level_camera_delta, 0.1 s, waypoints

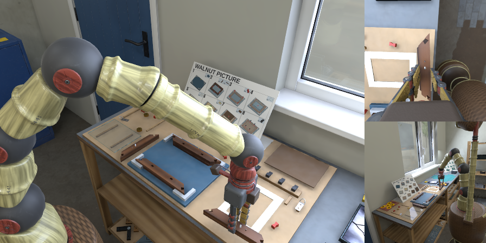R 144 731 511, 1 100 0, -62 0 -79, 29. Camera 1597, -1 58 81, 100 2 0

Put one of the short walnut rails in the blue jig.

R477487563499454501490
